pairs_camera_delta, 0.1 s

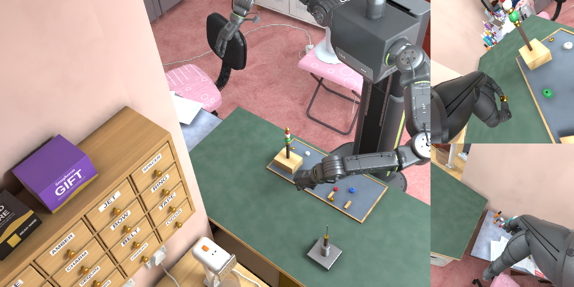R 66 -383 1791, 14 64 76, -83 49 -26, 81, tips 13 -10 103, 18 89 104, 3 90 105, -11 90 102, -24 88 86. L 321 156 1581, 14 64 75, 89 25 -38, 4, tips 15 -27 90, 15 -50 91, 5 -38 54, -8 -35 49, -18 -35 44. Base. Camera 1433, -14 -64 -76

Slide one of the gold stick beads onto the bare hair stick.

R: position x=+0 y=+0 z=+0 | L: position x=+5 y=+18 z=-65 rotation rx=-1.0 ry=-4.8 rz=-5.7 grip=-4 thumb thumb_x=+1 thumb_y=-5 thumb_z=-2 index index_x=+0 index_y=+3 index_z=-2 middle middle_x=+0 middle_y=+0 middle_z=+0 ring ring_x=+0 ring_y=+1 ring_z=+1 little little_x=+0 little_y=+0 little_z=+0 | base forward=+0 left=+0 turn_left=+0.0
